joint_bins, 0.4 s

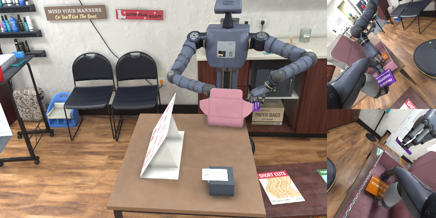R joints 55 21 -72 87 78 -60 -36, 483 42 821, 1 0 -100, -3 100 0, 54, tips 15 13 124, 24 81 126, 7 81 125, -10 43 56, -22 41 51. L joints 68 63 -75 105 108 -64 -54, 465 220 925, 0 0 -100, -5 100 0, 40, tips 15 -19 124, 24 -74 125, 6 -74 125, -10 -43 56, -22 -41 51. Torso joints 691. Base. Camera 2126 163 1828, -83 -27 -49, -27 96 -6

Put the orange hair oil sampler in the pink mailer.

151 143 139 155 145 106 148 205 128 118 128 128 137 128 128 137 128 128 127 131 128 127 130 128 128 128 128 128 128 128 67 128 128 128 128 128 128 128 128 128 128 128 128 128 128 128 128 128 128 128
